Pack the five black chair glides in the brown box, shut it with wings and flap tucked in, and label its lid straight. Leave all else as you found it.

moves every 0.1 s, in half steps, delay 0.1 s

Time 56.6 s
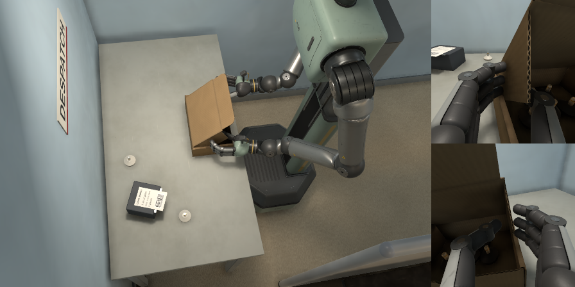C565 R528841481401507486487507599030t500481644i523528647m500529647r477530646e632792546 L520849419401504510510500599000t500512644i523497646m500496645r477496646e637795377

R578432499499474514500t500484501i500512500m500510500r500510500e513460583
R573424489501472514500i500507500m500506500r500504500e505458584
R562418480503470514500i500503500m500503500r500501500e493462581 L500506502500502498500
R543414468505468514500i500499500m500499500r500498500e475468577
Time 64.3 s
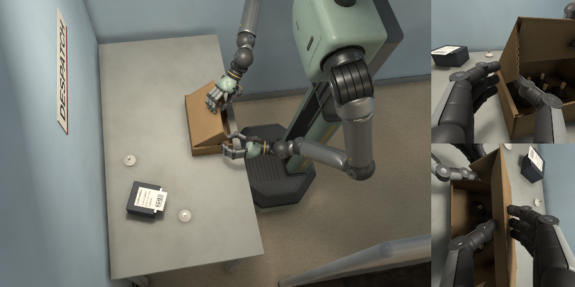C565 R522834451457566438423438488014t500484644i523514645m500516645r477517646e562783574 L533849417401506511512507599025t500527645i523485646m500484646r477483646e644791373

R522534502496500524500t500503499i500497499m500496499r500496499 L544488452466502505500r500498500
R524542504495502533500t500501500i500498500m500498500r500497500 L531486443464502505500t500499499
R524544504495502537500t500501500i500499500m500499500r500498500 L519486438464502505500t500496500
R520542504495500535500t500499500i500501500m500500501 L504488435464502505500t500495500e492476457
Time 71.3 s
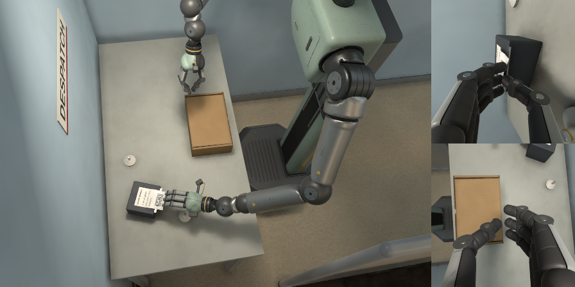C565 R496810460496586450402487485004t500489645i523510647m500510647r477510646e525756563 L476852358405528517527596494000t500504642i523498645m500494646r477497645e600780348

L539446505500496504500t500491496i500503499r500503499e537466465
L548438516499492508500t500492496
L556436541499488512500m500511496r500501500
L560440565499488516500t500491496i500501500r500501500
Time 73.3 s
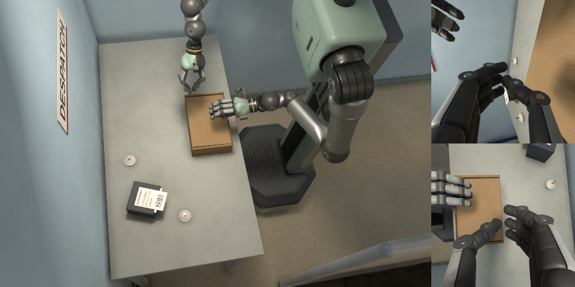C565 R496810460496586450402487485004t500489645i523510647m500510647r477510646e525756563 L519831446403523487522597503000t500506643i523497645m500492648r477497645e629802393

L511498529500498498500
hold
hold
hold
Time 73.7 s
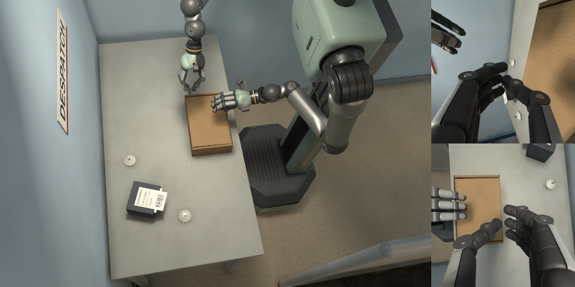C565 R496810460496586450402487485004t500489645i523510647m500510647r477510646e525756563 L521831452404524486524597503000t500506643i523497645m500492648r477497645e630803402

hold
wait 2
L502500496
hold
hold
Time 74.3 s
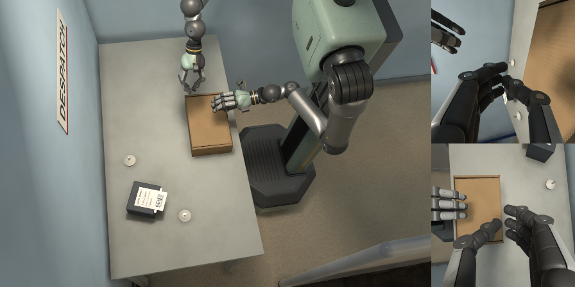C565 R496810460496586450402487485004t500489645i523510647m500510647r477510646e525756563 L521831451404524486524597503000t500506643i523497645m500492648r477497645e630803401

hold
L488498483500500496500t500500501i500498501m500503499r500499501
L475498462501498490500t500506501i500492501m500497499r500493501
L458498439501496484500t500514501i500485501m500490499r500485501
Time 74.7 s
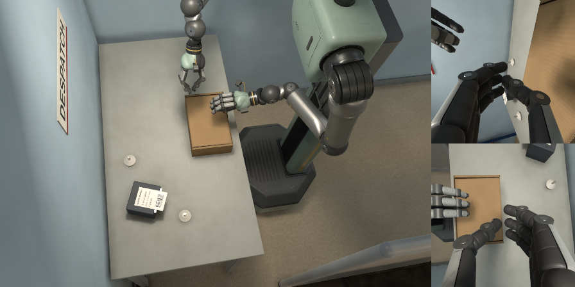C565 R496810460496586450402487485004t500489645i523510647m500510647r477510646e525756563 L519831449405526486526597503000t500506644i523497646m500492648r477496646e629803401

L449496426500496478500t500516501i500484501m500489499r500484501
L446494414500494474500m500489500e462500461
L450496408499492472500i500493500r500493500e460500459
L455496406500494476500
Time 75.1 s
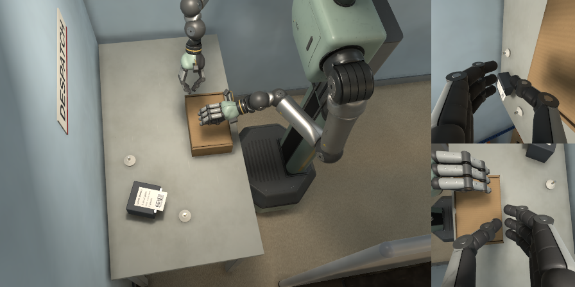C565 R496810460496586450402487485004t500489645i523510647m500510647r477510646e525756563 L508830433411542482542591504022t500520645i523481647m500481647r477481647e624803393

L463496403502494478500
L473500400502496482500
L479502397501498486500
L487504395501500488500
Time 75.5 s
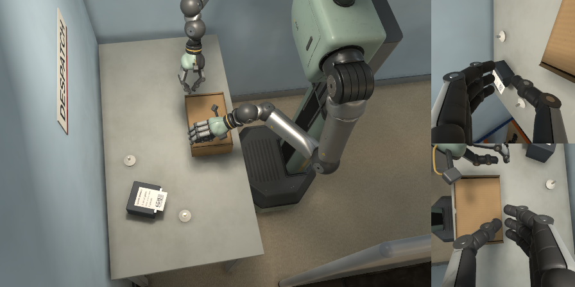C565 R496810460496586450402487485004t500489645i523510647m500510647r477510646e525756563 L499831408420556479556582506026t500523645i523479647m500479647r477479646e618799377

L493504394503502492500
L501508396504504496500e529444403
L505512395502508500500e534434407
R502498500 L507514395503512506500e535428415
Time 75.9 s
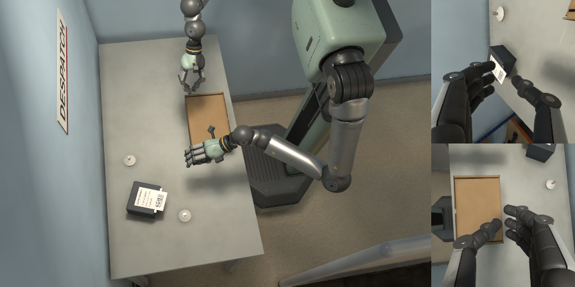C565 R496810460496586450402487485004t500489645i523510647m500510647r477510646e525756563 L498832388422560481560580506026t500523645i523479647m500479647r477479646e622791362

L509518397505516508500
L507522399505522512500
L502524405505526516500
L493526420506528520500
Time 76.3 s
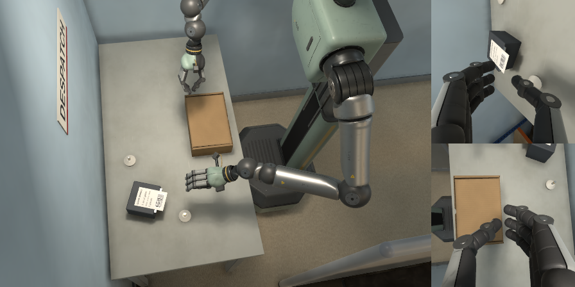C565 R496810460496586450402487485004t500489645i523510647m500510647r477510646e525756563 L499837364415553496553585500026t500523645i523479647m500479647r477479646e629773343

L482528435506528520500
L472526460504526518500
L466524481503522514500
L466520497503514508500
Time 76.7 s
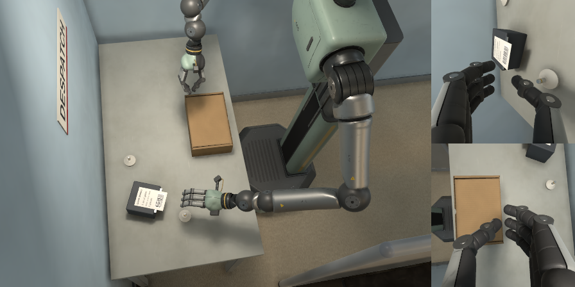C565 R496810460496586450402487485004t500489645i523510647m500510647r477510646e525756563 L494843354411543513542590494026t500523645i523479647m500479647r477479646e626772341

L470514505
L483506508
L496500504
hold
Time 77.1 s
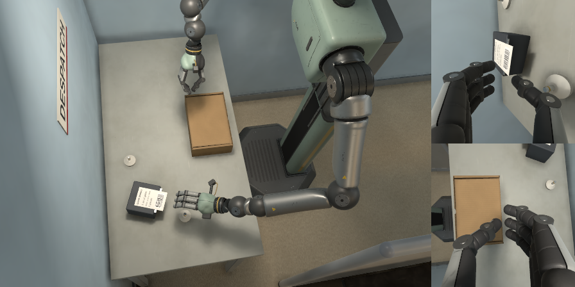C565 R496810460496586450402487485004t500489645i523510647m500510647r477510646e525756563 L488846354410541517540591493026t500523645i523479647m500479647r477479646e619776344

hold
hold
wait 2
L500496504
hold
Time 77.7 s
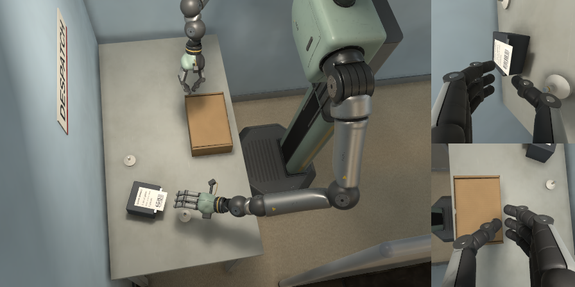C565 R496810460496586450402487485004t500489645i523510647m500510647r477510646e525756563 L488846354410541517540591493026t500523645i523479647m500479647r477479646e619776344

hold
hold
L491516507500500504500t500497500i500503500m500503500r500503500
L479534510501502506500t500496499i500502500m500503500r500502500
L467540513501502508500t500498500i500501500m500502500r500501500
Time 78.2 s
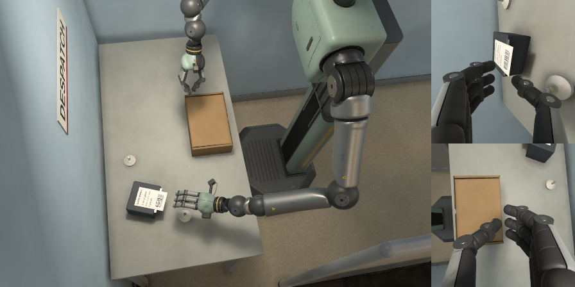C565 R496810460496586450402487485004t500489645i523510647m500510647r477510646e525756563 L487848355410539517539592493024t500522645i523480647m500480647r477480646e616779347

L459538512499500510500t500498500i500501500m500502500r500501500
L455532512501500510500t500493498i500504499m500504499r500504499
L453520510501500510500t500499500i500501500m500501500r500501500
L459510510
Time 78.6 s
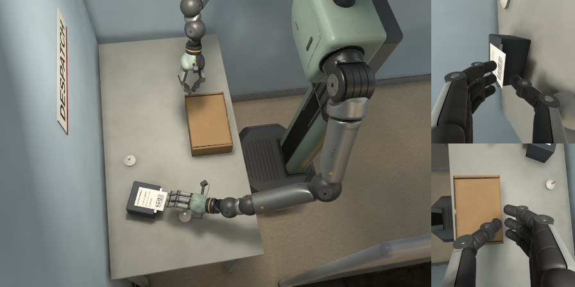C565 R496810460496586450402487485004t500489645i523510647m500510647r477510646e525756563 L479855357407533518533594494019t500519645i523482646m500482647r477481646e608785353

L468504507
L484500503m500499500
L496498502
Lt500501500
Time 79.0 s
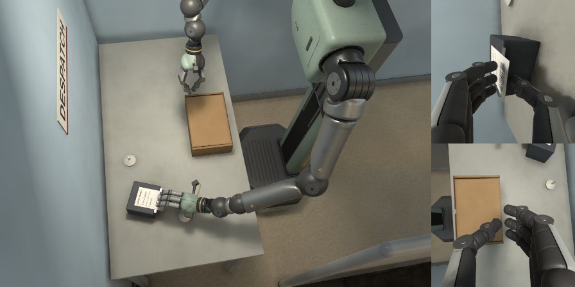C565 R496810460496586450402487485004t500489645i523510647m500510647r477510646e525756563 L471857358407531518530595494018t500519645i523482646m500483647r477482646e600788357

Lt500499500i500501500m500502500r500501500
Lt500496500i500504500m500505500r500504500
hold
Lt500496500i500505500m500505500r500504500
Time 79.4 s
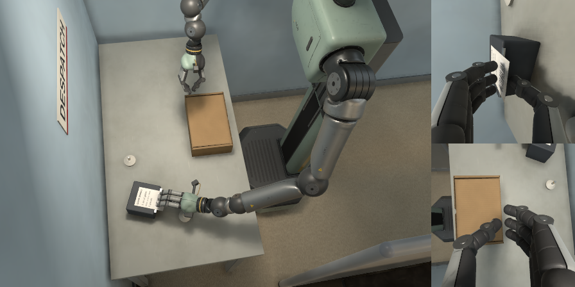C565 R496810460496586450402487485004t500489645i523510647m500510647r477510646e525756563 L471857358407531518530595494015t500517645i523484646m500485647r477484646e600788357

Lt500496500i500505500m500505500r500505500
Lt500496500i500505500m500505500
Lt500496500i500505500m500505500r500505500
Lt500496500i500505500m500505500r500505500
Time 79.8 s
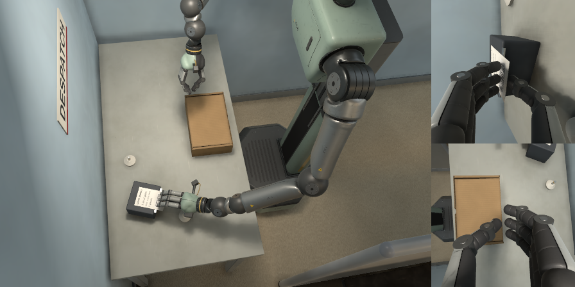C565 R496810460496586450402487485004t500489645i523510647m500510647r477510646e525756563 L471857358407531518530595494005t500513645i523489647m500490647r477489646e600788357

Lt500496500i500505500m500505500r500505500
Lt500496500i500505500r500505500
Lt500495500i500501500m500501499r500504500
Lt500499500m500502499r500501500
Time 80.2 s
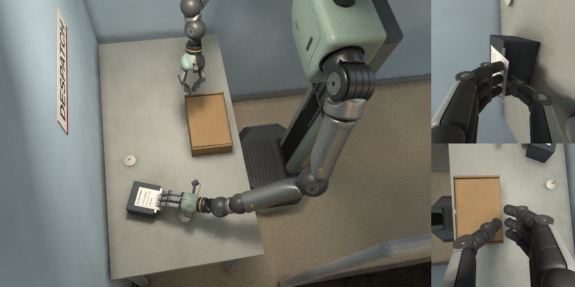C565 R496810460496586450402487485004t500489645i523510647m500510647r477510646e525756563 L471857358407531518530595494000t500511645i523493647m500493647r477493647e600788357

Lt500494497i500504498m500505498r500503498
Lt500488494i500508497m500509497r500507497
Lt500484492i500510496m500510496r500509496
Li500509496
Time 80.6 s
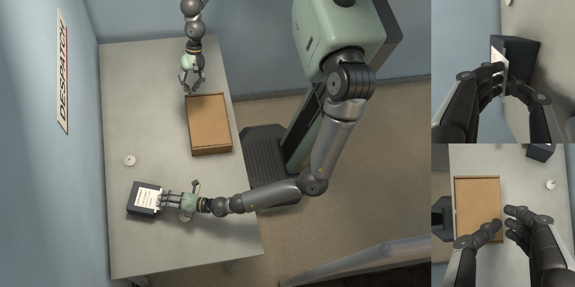C565 R496810460496586450402487485004t500489645i523510647m500510647r477510646e525756563 L471857358407531518530595494000t500510645i523494647m500494647r477493647e600788357

Lm500510496
hold
hold
L512486499
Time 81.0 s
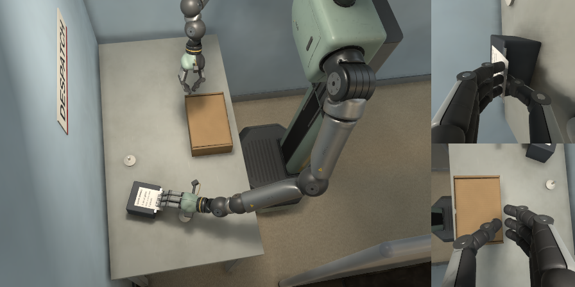C565 R496810460496586450402487485004t500489645i523510647m500510647r477510646e525756563 L471856358407531518530595494000t500509645i523494646m500494647r477494646e600788357

L522472496
L534466495
L536458495t500489494i500504498m500512494
L534452499498494500500
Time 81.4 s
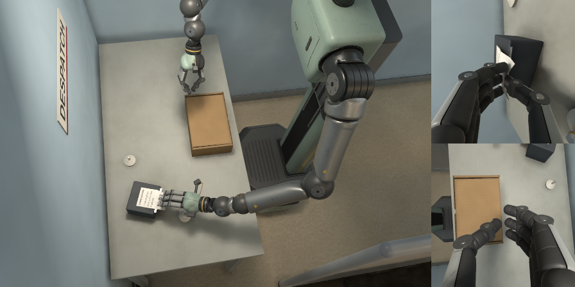C565 R496810460496586450402487485004t500489645i523510647m500510647r477510646e525756563 L475851358407531518531595494000t500504643i523501644m500493648r477499644e609784352

L535444509496488502500t500492496i500501500m500514493e552482477
L539438533496482502500
L541432557494478503500i500502500m500516493
L543436576494476503500
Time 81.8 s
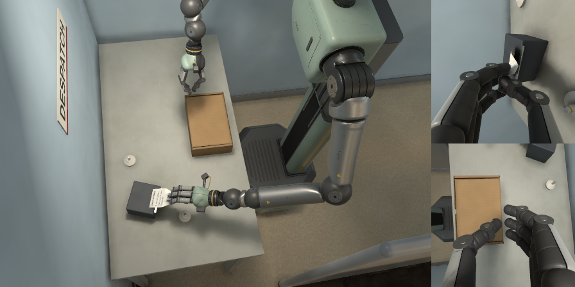C565 R496810460496586450402487485004t500489645i523510647m500510647r477510646e525756563 L482841360405531510531595494000t500504642i523502643m500492648r477501643e618782349

L540448589494478503500
L537460595494480503500
L535470599496484502500
L535480599496486502500
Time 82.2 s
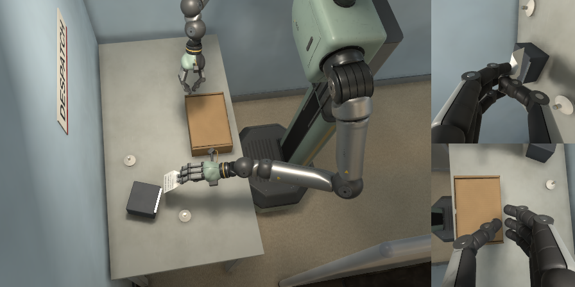C565 R496810460496586450402487485004t500489645i523510647m500510647r477510646e525756563 L491829378405530493530595495000t500504642i523503643m500492648r477502643e629786357

L535486599496488502500t500493497m500517492r500501500
L535492601498490502500
L537498603500492502500
L539504601500494504500e513524581
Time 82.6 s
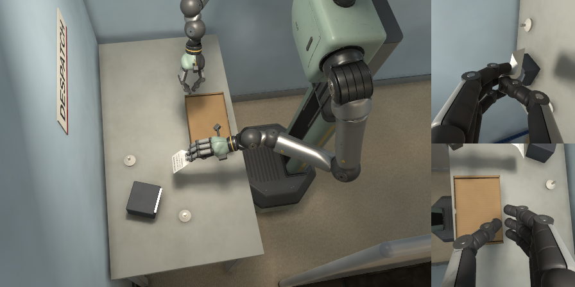C565 R496810460496586450402487485004t500489645i523510647m500510647r477510646e524756563 L499827402406529483530595497000t500504643i523503643m500492648r477502643e635797381

L539506599502498504500
L541510597502500504500
L541512595504500504500
L543512595504500504500
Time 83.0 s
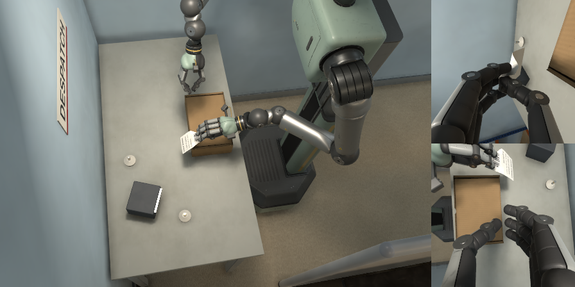C565 R496810460496586450402487485004t500489645i523510647m500510647r477510646e524756563 L507828420405527482528596498000t500504643i523503643m500492648r477502643e637800392

L543512595506502503500
L542508591506504503500m500518492
L542504585504504504500
L534502565504502502500
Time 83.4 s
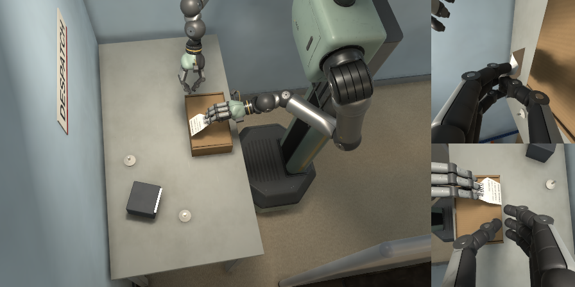C565 R496810460496586450402487485004t500489645i523510647m500510647r477510646e525756563 L515831441405525484525597502000t500504643i523503643m500492648r477502643e642800406

L524500544504502502500
L512498521
Li500501500m500518491r500501500
hold
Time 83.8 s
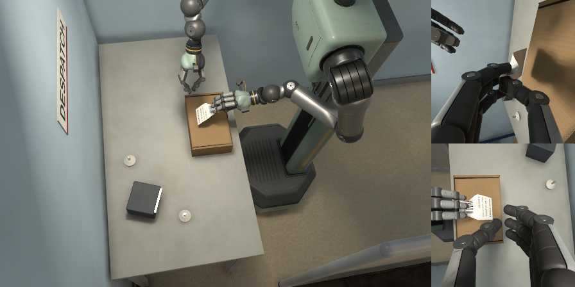C565 R496810460496586450402487485004t500489645i523510647m500510647r477510646e525756563 L521831452404524486524597504000t500505643i523503643m500493648r477502643e644799412

hold
hold
Lt500492497m500519490
L504500496
